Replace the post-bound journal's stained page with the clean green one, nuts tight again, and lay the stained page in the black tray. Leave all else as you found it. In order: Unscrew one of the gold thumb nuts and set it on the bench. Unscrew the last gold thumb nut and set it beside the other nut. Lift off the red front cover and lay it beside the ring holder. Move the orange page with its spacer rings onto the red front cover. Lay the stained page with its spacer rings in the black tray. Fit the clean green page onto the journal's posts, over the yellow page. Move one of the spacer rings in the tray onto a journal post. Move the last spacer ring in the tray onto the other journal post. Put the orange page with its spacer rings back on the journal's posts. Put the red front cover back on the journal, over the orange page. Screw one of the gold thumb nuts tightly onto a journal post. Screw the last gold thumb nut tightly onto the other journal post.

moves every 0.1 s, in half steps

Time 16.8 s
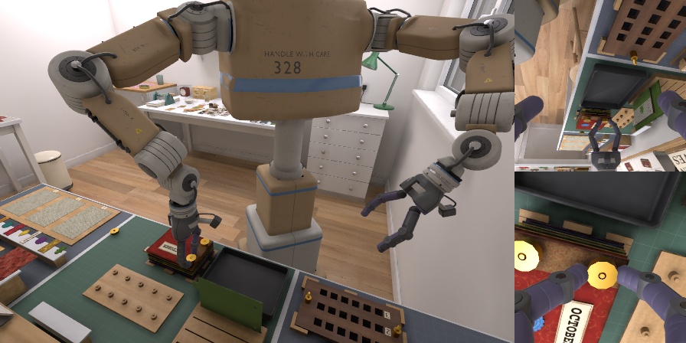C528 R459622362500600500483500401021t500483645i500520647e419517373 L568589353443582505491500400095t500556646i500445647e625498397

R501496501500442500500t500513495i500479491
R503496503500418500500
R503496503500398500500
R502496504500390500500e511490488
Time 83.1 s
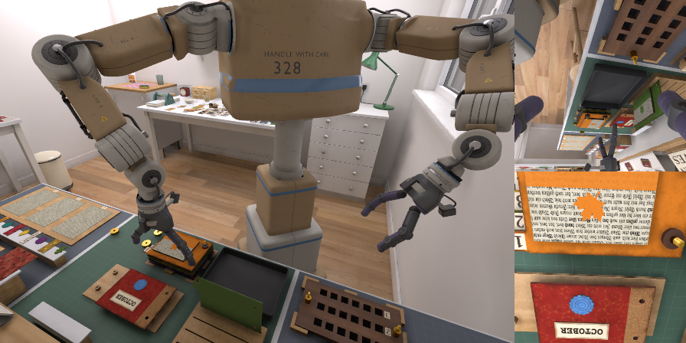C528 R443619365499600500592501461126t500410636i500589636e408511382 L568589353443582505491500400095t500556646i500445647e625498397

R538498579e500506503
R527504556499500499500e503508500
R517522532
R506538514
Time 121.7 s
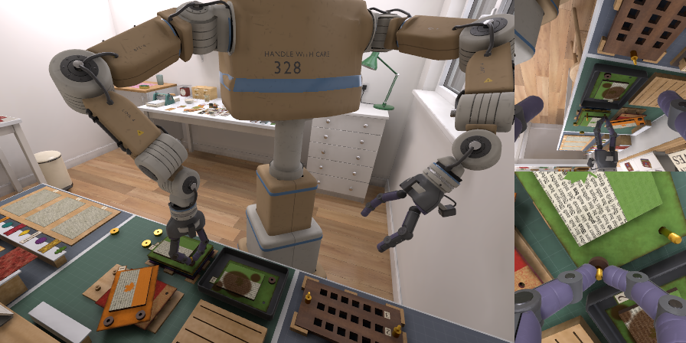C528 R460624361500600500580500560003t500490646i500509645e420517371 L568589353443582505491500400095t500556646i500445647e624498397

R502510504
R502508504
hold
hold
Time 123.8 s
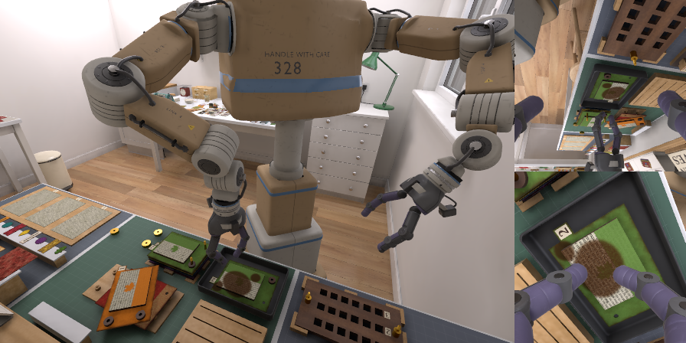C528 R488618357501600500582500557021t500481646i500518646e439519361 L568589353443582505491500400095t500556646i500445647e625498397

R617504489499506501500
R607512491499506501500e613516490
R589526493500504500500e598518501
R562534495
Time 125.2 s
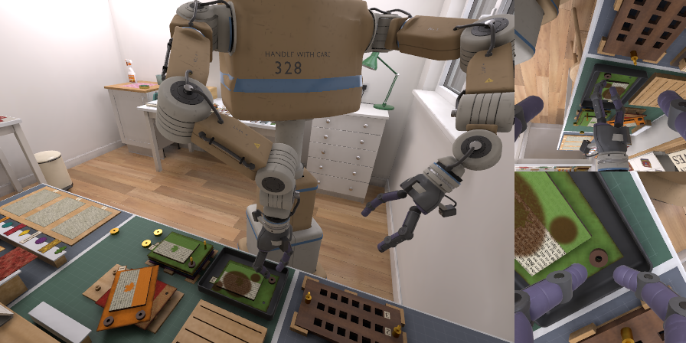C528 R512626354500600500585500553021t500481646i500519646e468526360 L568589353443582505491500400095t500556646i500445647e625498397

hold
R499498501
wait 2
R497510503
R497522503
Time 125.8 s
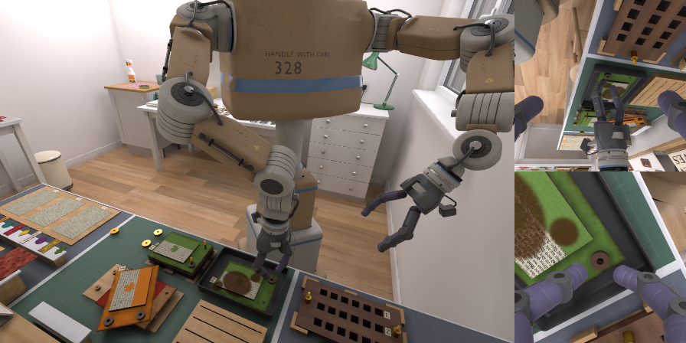C528 R512627354500600500585500553021t500481646i500519646e468526360 L568589353443582505491500400095t500556646i500445647e625498397

R499522501
R499516501
R500512503
R500506503
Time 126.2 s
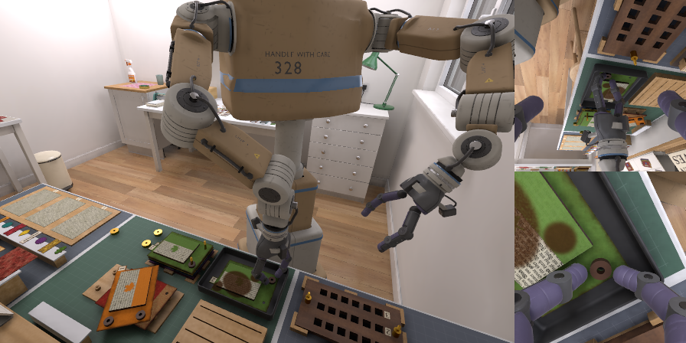C528 R512631354500600500585500553021t500481646i500519646e469529362 L568589353443582505491500400095t500556646i500445647e625498397

R499502501
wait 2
R500496503
Rt500504500i500496500
R501496501500500503500
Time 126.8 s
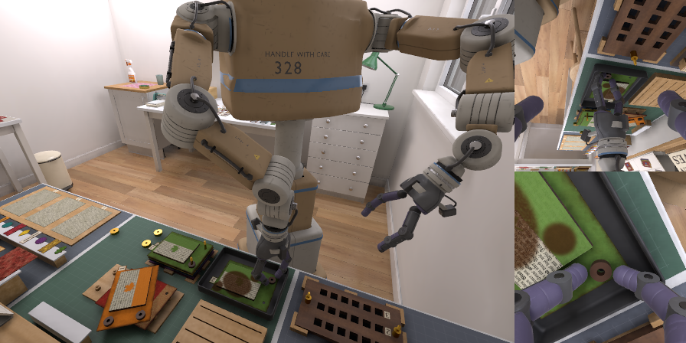C528 R512632354500600500585500553021t500481646i500518646e469529362 L568589353443582505491500400095t500556646i500445647e625498397

R501494501t500504500i500496500
Rt500504500i500495500
Rt500504500
Rt500504500i500495500
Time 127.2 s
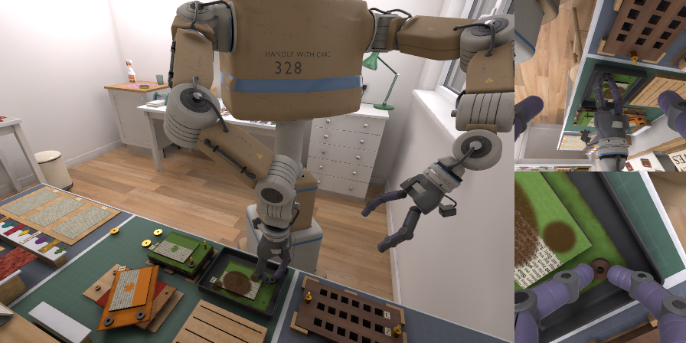C528 R512632354499600500585501553010t500487646i500513647e470529362 L568589353443582505491500400095t500556646i500445647e625498397

Rt500505500i500501500
Rt500505500i500501500
Rt500504500
Rt500501500i500499500
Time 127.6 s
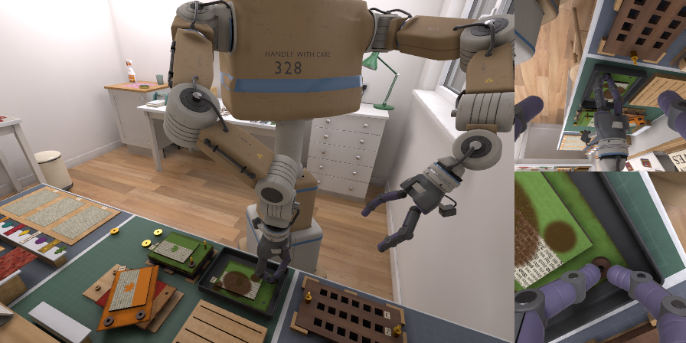C528 R512631354499600500585501553004t500493646i500514647e470529362 L568589353443582505491500400095t500556646i500445647e625498397

Rt500502499i500493498
Rt500503498i500490497
hold
Rt500504498
R497490503i500493497
R497478503
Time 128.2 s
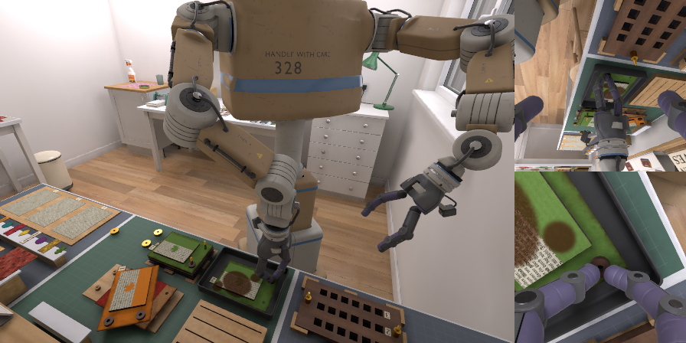C528 R512631354499600500585501553003t500492646i500511646e470529361 L568589353443582505491500400095t500556646i500445647e625498397

R492474506
R481476512
R462482520
R446488526
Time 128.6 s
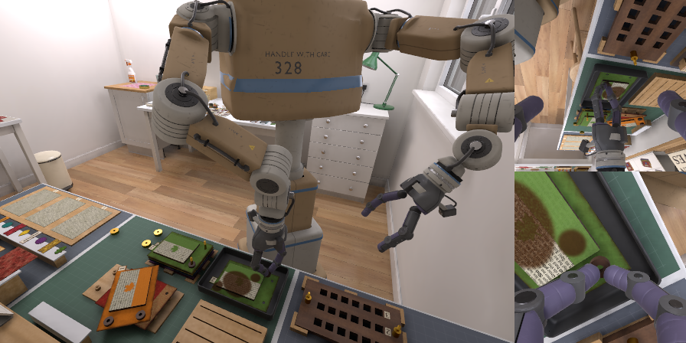C528 R509627355499600500585501553003t500492646i500511646e464527360 L568589353443582505491500400095t500556646i500445647e625498397

R436492531
R432494532
R430494534e435488505
R433490533
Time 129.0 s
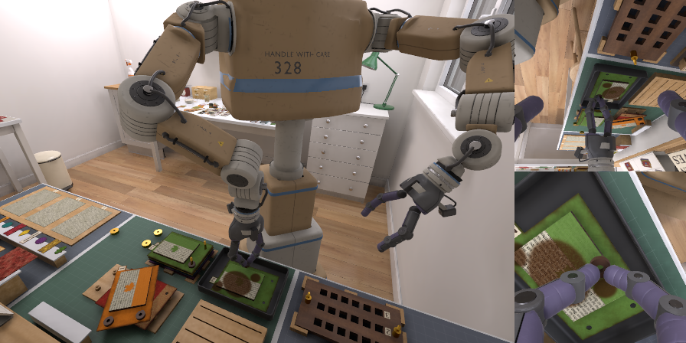C528 R494625363499600500585501553003t500492646i500511646e449525361 L568589353443582505491500400095t500556646i500445647e625498397

R433484533
R435478532
R439472530
R440466529
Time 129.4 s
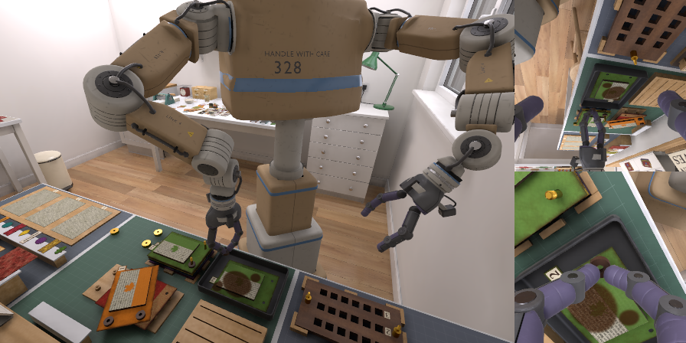C528 R479621369499600500585501553003t500492646i500511646e435522364 L568589353443582505491500400095t500556646i500445647e624498397

R450468524
R457474523
R462486520
R468494517
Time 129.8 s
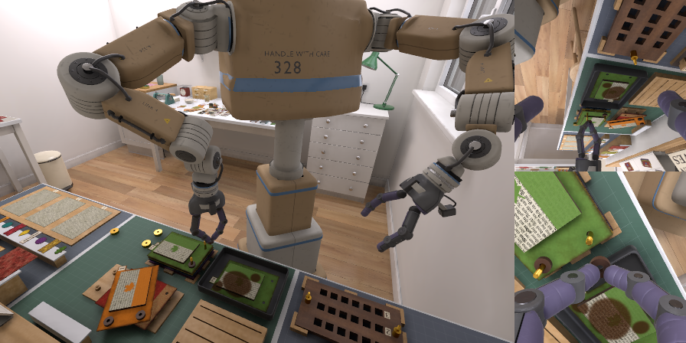C528 R469616374499600500585501553003t500492646i500511646e424517369 L568589353443582505491500400095t500556646i500445647e624498397

R476498514
R483500512
R490498507
hold
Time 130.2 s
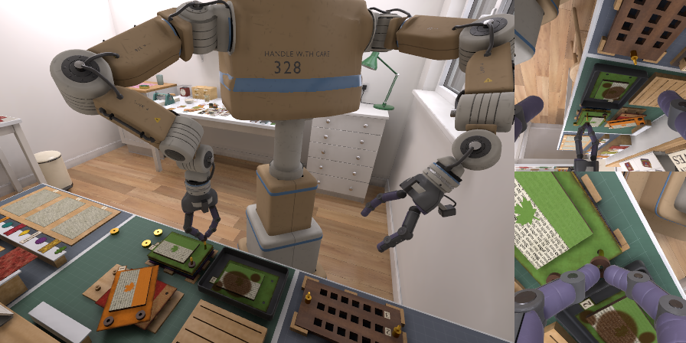C528 R465616376499600500585501553003t500492646i500511646e420516371 L568589353443582505491500400095t500556646i500445647e624498397

hold
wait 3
R503498503
hold
hold
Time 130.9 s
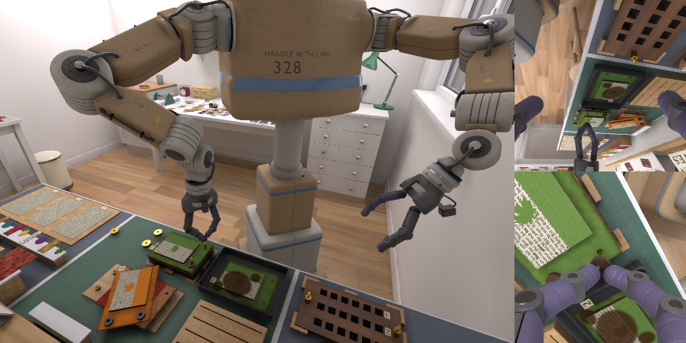C528 R465617376499600500585501553003t500492646i500511646e420517371 L568589353443582505491500400095t500556646i500445647e624498397

hold
R503498503
R504498501
R504500501
R503504503
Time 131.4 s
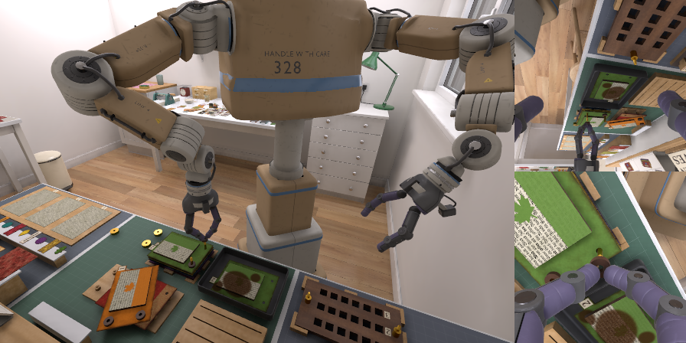C528 R466617376499600500585501553003t500492646i500511646e421517371 L568589353443582505491500400095t500556646i500445647e624498397

R500508503
R500508503
R500506503
R501506501
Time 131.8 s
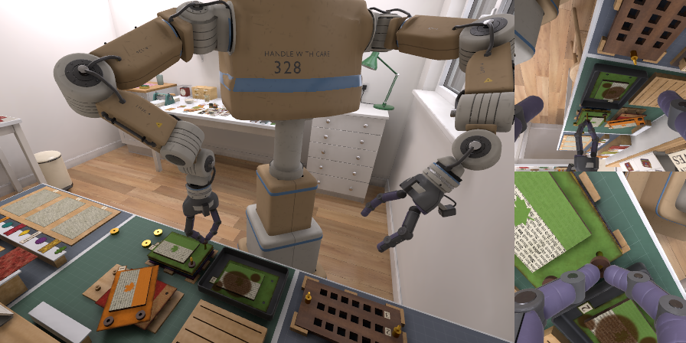C528 R466619376499600500585501553003t500492646i500511646e421518371 L568589353443582505491500400095t500556646i500445647e624498397

R503508503
R502508504
R500506503
R500506503
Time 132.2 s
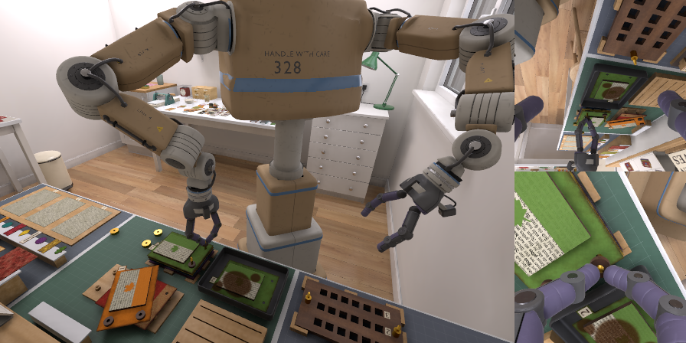C528 R466621376499600500585501553003t500491646i500510646e422519371 L568589353443582505491500400095t500556646i500445647e624498397

R501508501
R503508503
R502508504
R502508504
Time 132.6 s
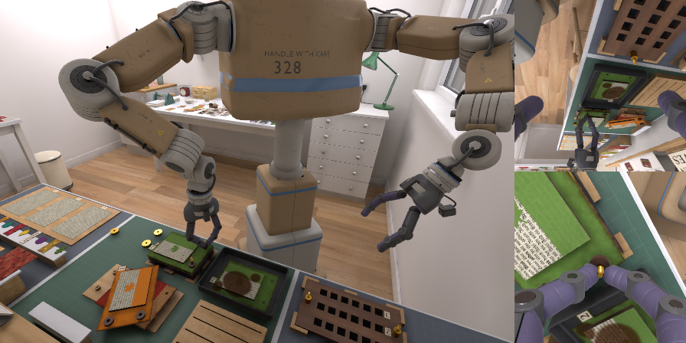C528 R466624376499600500585501553003t500491646i500510646e422520372 L568589353443582505491500400095t500556646i500445647e624498397

R502508504
R502510504
R502508504
hold
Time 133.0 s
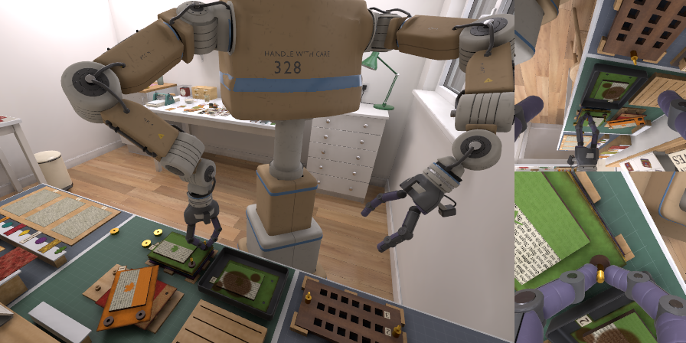C528 R466625376499600500585501553003t500491646i500510646e423521372 L568589353443582505491500400095t500556646i500445647e624498397

hold
R502500504t500504498i500495498
Rt500501499i500498499
Rt500499500i500501500
R502498504t500497500i500504500
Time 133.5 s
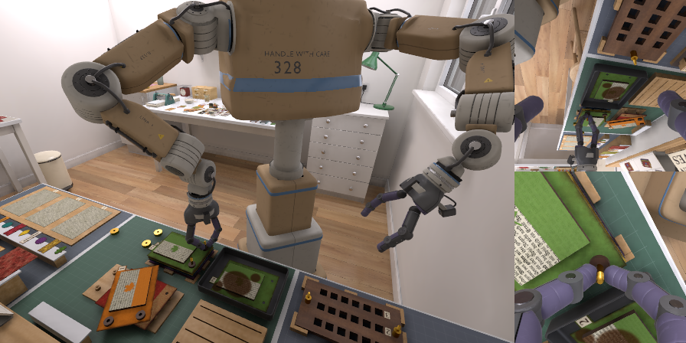C528 R466626376499600500585501553004t500490646i500510646e423522372 L568589353443582505491500400095t500556646i500445647e624498397

R502490504500508500500t500495500i500506500
R501478501500522500500t500489500i500508500e498488493
R501464501500546500500t500490500i500507501e494482495
R500458503500566500500t500494500e490482499
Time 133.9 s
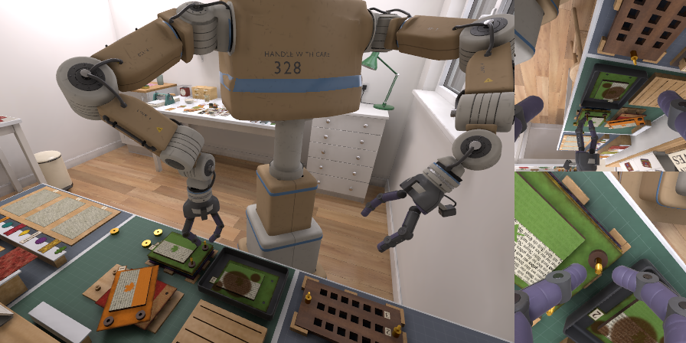C528 R466620376500600500595500530022t500479646i500518646e422519371 L568589353443582505491500400095t500556646i500445647e625498397

R497470497500578500500e490488502
R490490490500582500500e490494505
R474512475500584500500
R455526458500586500500
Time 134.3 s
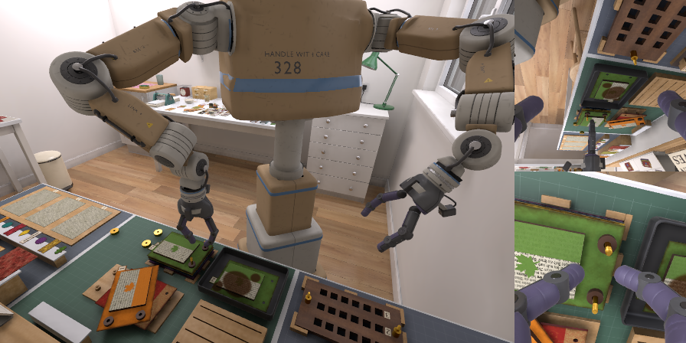C528 R462620372500600501595500469024t500479646i500520647e418518373 L568589353443582505491500400095t500556646i500445647e624498397

R436526440500584500500
R422520425500584500500
R415508418497584500500
R406508407496584502500i500503501
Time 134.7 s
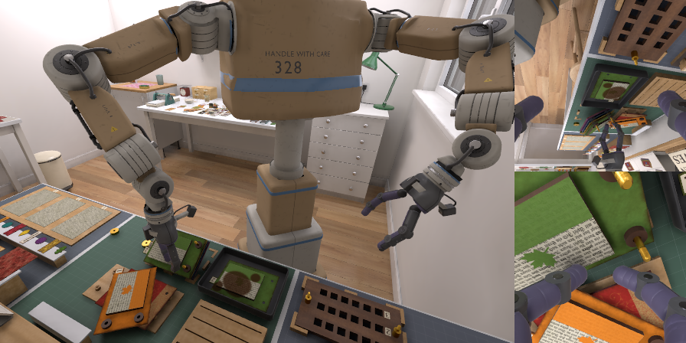C528 R444624356500600501558501419022t500480645i500519646e413515378 L568589354443582505491499400095t500556646i500445647e624498397

R418508421499574499500
R431498436499564501500i500501500
R455494458499540501500
R477492478499516501500
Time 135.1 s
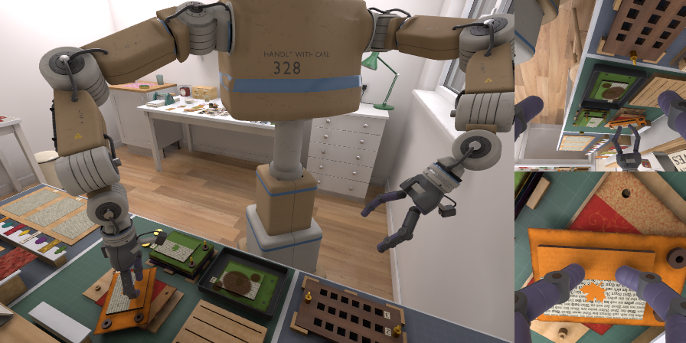C528 R431625343501600501522501403024t500479646i500520647e413515377 L568589353443582505491500400095t500556646i500445647e625498397

R490494490
hold
hold
hold
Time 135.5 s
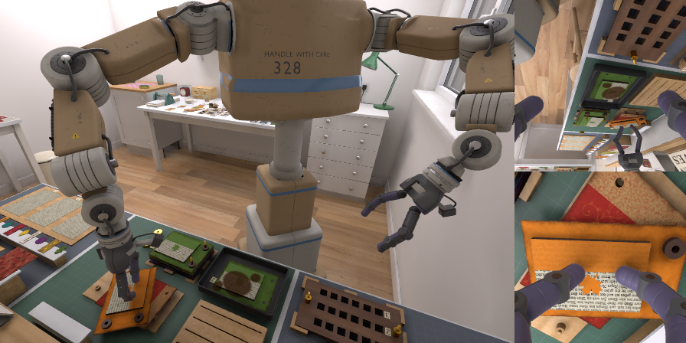C528 R430624342500600500522500402024t500479646i500520647e413516377 L568589353443582505491500400095t500556646i500445647e625498397

R497496497
R494496492497498500500
hold
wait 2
Rt500488500i500512500
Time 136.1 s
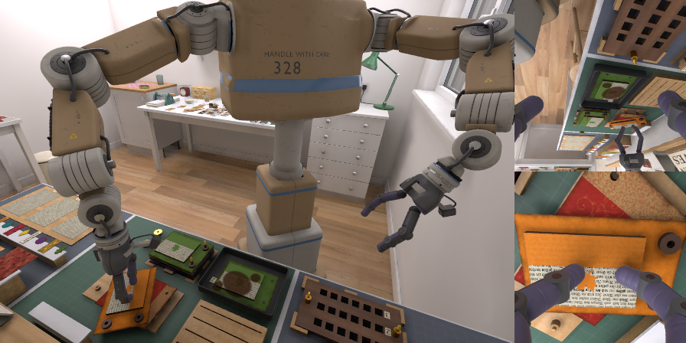C528 R429624340500600499523499403024t500479646i500520647e413516377 L568589353443582505491500400095t500556646i500445647e625498397

Rt500476500i500524500
Rt500466500i500535500
Rt500462500i500539500
Rt500462496i500540496
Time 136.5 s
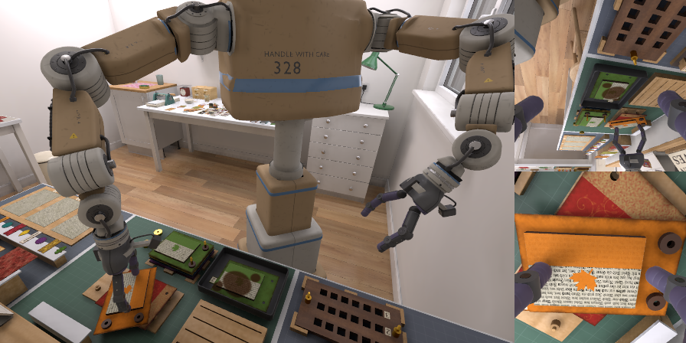C528 R429624340500600499523499403078t500452646i500546648e413516377 L568589353443582505491500400095t500556646i500445647e625498397

R501496501t500467491i500537489
Rt500477490
Rt500487493
Rt500493496
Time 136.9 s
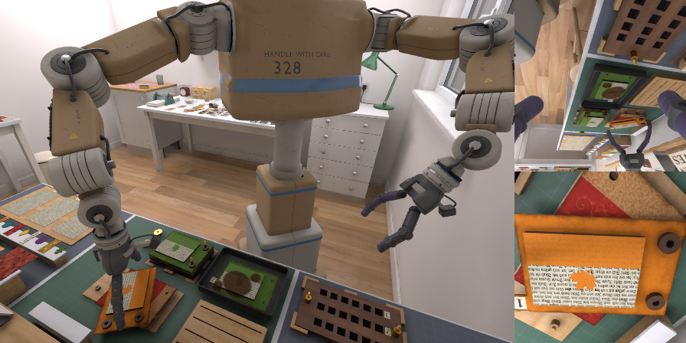C528 R429624340500600499523499403126t500411637i500587638e413516377 L568589353443582505491500400095t500556646i500445647e625498397

hold
Rt500501500
hold
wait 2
R500502503
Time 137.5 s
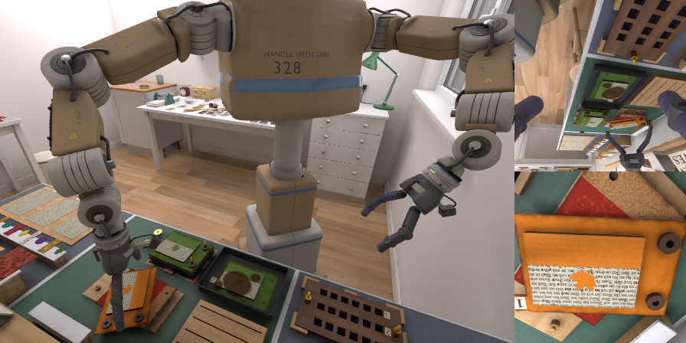C528 R429624340500600499523499403126t500410636i500589637e413516377 L568589353443582505491500400095t500556646i500445647e625498397

R500514503
R502524504e521514487
R502528504
R501526501500502500500
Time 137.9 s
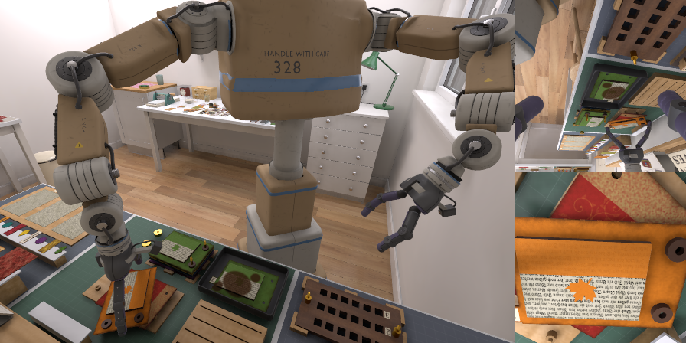C528 R429630340500600499523499403126t500410636i500589637e416518375 L568589353443582505491500400095t500556646i500445647e625498397

R502522504
R502514504
hold
hold
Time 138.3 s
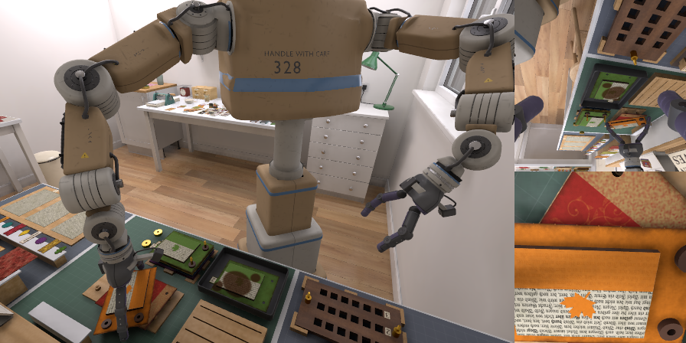C528 R429634340500600500522500402126t500410636i500589637e419521375 L568589353443582505491500400095t500556646i500445647e625498397

hold
hold
R502496504501498501500t500506504i500494504
Rt500512508i500488508
Ri500488508
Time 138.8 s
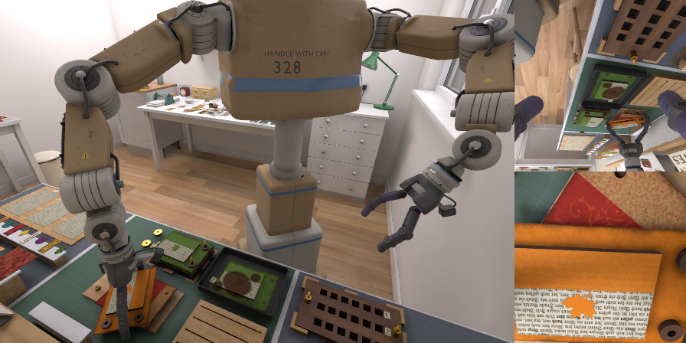C528 R429634340500600500523501403126t500415640i500585640e419521375 L568589353443582505491500400095t500556646i500445647e625498397

Rt500501501i500495502
Rt500509503i500482506
R501498501t500519506i500466509
Rt500525508i500460509
Rt500525508i500462509
Rt500526509i500461509
hold
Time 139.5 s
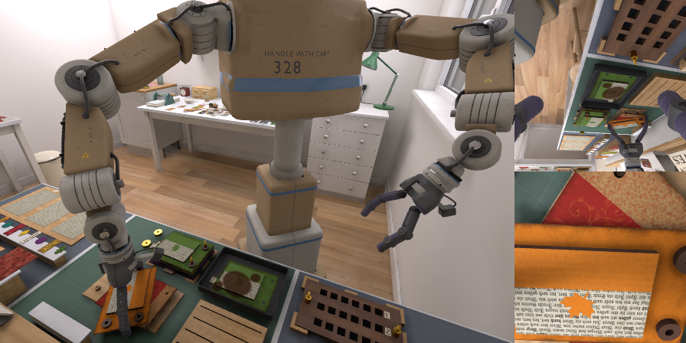C528 R429633340500600500523500403126t500418641i500580642e419521375 L568589353443582505491500400095t500556646i500445647e625498397

Rt500525508
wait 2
R502490504
R502478504
R503460506499496501500
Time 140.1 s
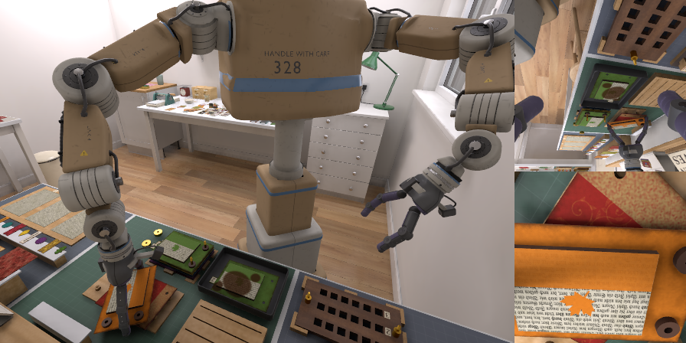C528 R429632340500600500523500403126t500418641i500580642e418520375 L568589353443582505491500400095t500556646i500445647e624498397

R506448508500492500500
R510452515500482500500
R516462523500470500500
R522476532500464500500
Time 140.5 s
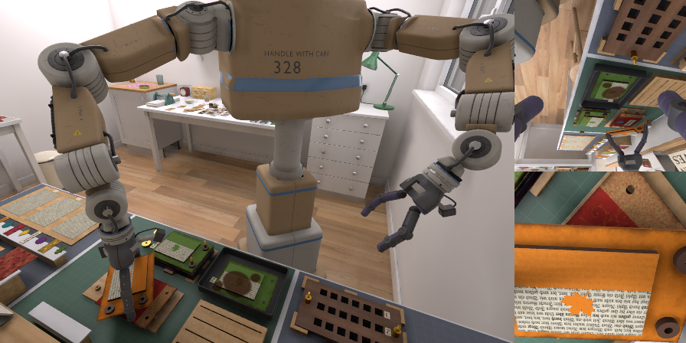C528 R431622343499600500536500407126t500418641i500580642e412513377 L568589353443582505491500400095t500556646i500445647e625498397

R527490539500464500500
R533496547500462500500
R537496554500462500500
R539496558501464499500
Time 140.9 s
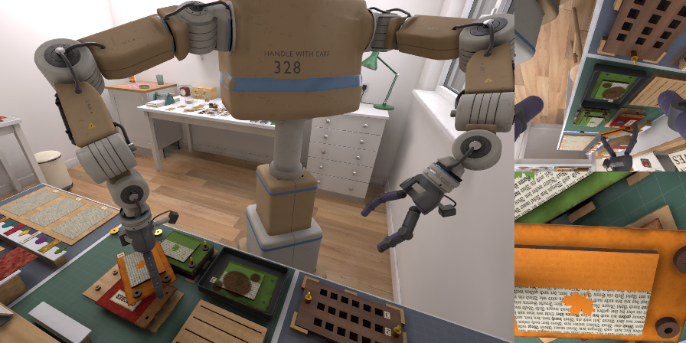C528 R438621352499600499561500420126t500418641i500580642e410512379 L568589353443582505491500400095t500556646i500445647e625498397

R540498559501464499500
R539498555500462500500
R536498550500462500500
R530498541500464500500
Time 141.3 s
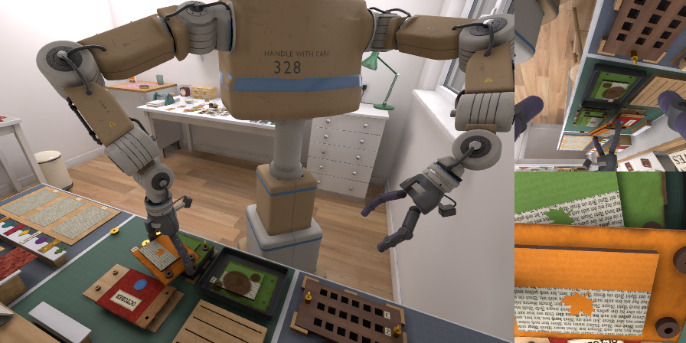C528 R446622364500600500580500440126t500418641i500580642e410513380 L568589353443582505491500400095t500556646i500445647e624498397

R524496536500464500500
R518496528500470500500e507498490
R513498521501480499500e508500491
R509498511500488500500
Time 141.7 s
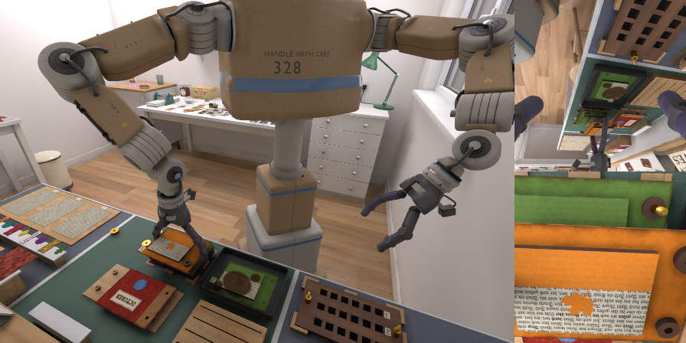C528 R450622370500600500592500460126t500418641i500580642e411514379 L568589353443582505491500400095t500556646i500445647e624498397

R503496506500496500500i500462509
hold
hold
hold
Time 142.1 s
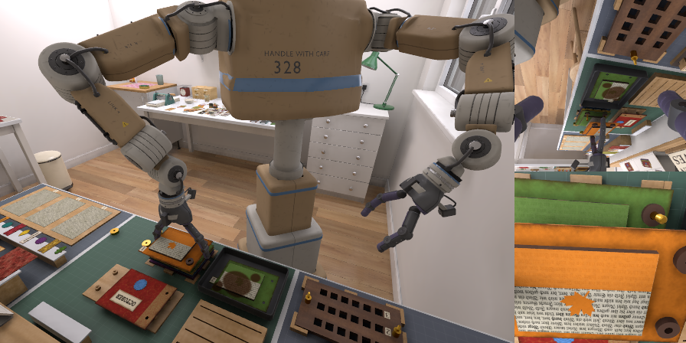C528 R451622370500600500592500462126t500418641i500580642e411514379 L568589353443582505491500400095t500556646i500445647e624498397

R499498510499500501500
R499500518
R497500527497500503500
R495498528
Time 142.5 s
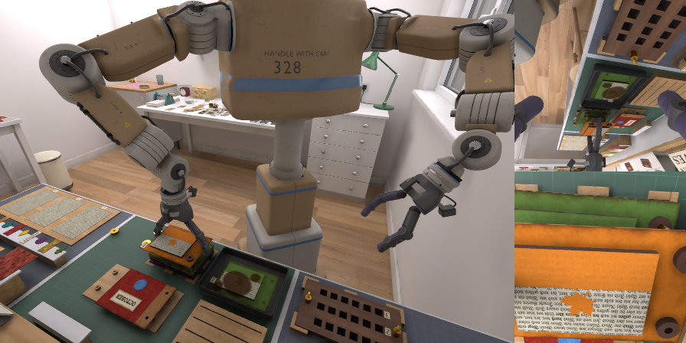C528 R450622373499600499592501462126t500418641i500580642e410514380 L568589353443582505491500400095t500556646i500445647e624498397

R497498527496500502500
R498500520
R499498510499500501500
hold
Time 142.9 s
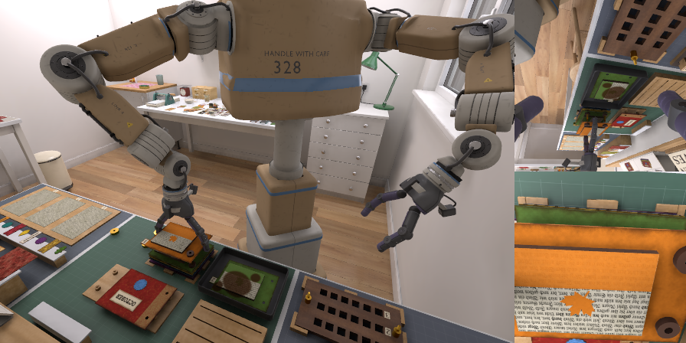C528 R449622377498600497592501462126t500418641i500580642e409515382 L568589353443582505491500400095t500556646i500445647e624498397

hold
hold
hold
R501500501
R501502501
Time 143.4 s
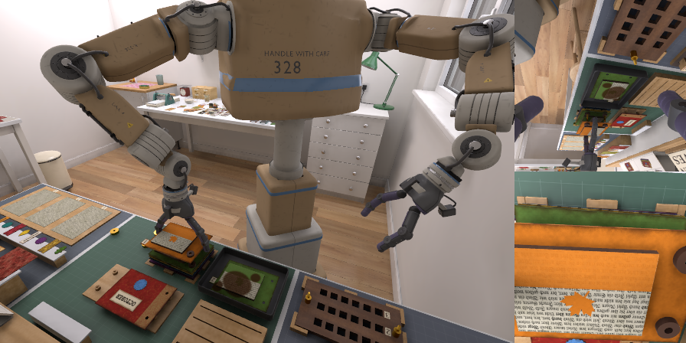C528 R449623377498600497592501462126t500418641i500580642e409515382 L568589353443582505491500400095t500556646i500445647e624498397

R502502504
R502504504
R501506501
R501508501
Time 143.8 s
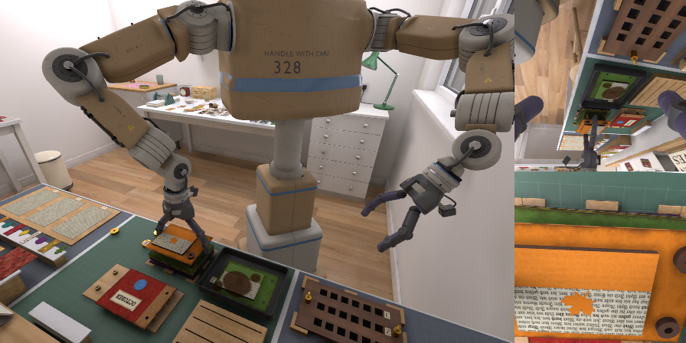C528 R450624377498600497592501462126t500418641i500580642e410516382 L568589353443582505491500400095t500556646i500445647e624498397

R500508503
R500506503
R502508504t500526508i500463509
R502508504
